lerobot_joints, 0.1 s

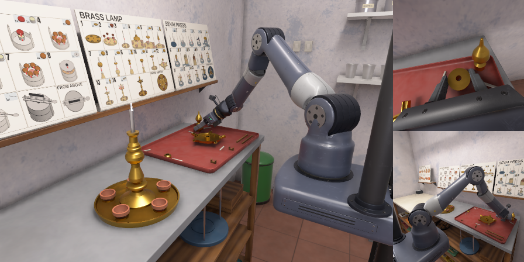R joints 35 63 74 91 31 60, 662 -279 27, 79 9 -61, 11 -99 0, 51. Torso joints 479. Base. Camera 1 829 427, 49 -81 -31, -85 -52 0
{"j1.pos": 35.0, "j2.pos": 62.7, "j3.pos": 73.7, "j4.pos": 91.3, "j5.pos": 31.4, "j6.pos": 60.2, "grip.pos": 47, "t1.pos": 479.5, "forward.pos": 0.0, "left.pos": 0.0, "turn_left.pos": 0.0}

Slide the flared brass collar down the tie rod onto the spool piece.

{"j1.pos": 34.9, "j2.pos": 62.1, "j3.pos": 74.0, "j4.pos": 90.9, "j5.pos": 31.4, "j6.pos": 60.7, "grip.pos": 20, "t1.pos": 479.6, "forward.pos": 0.0, "left.pos": 0.0, "turn_left.pos": 0.0}
